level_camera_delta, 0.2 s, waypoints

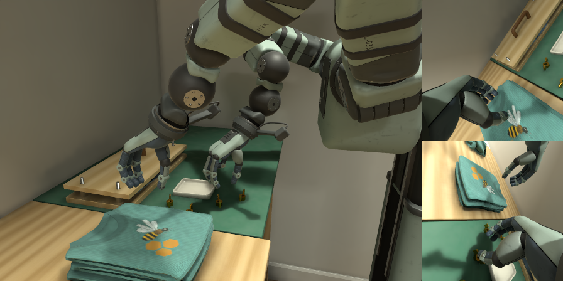R 29 300 626, -1 100 1, -95 -1 -32, 28, tips 13 19 104, 20 60 105, 5 60 105, -8 34 56. L -113 239 502, -1 100 -1, 91 0 -41, 34, tips 12 -16 104, 17 -63 106, 3 -63 105, -11 -64 102. Base. Camera 378, 0 31 95, 100 1 0

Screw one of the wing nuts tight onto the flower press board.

R489505523500511500501t500500500i500500500m500500500r500500499 L500500500500500500501t500500500i500500500m500500500r500500500 B500500500
